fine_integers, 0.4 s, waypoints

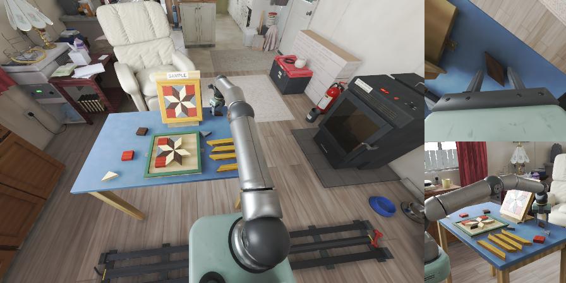R 789 31 30, 10 8 -99, 62 -79 0, 54. Base. Camera 8 142 689, 62 -6 -78, -10 -99 0
78898,3122,3020,-29257,-10135,-1847,5412,0,0,0

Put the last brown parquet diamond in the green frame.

78917,3056,2944,-29261,-10131,-1861,3212,-1,24,1
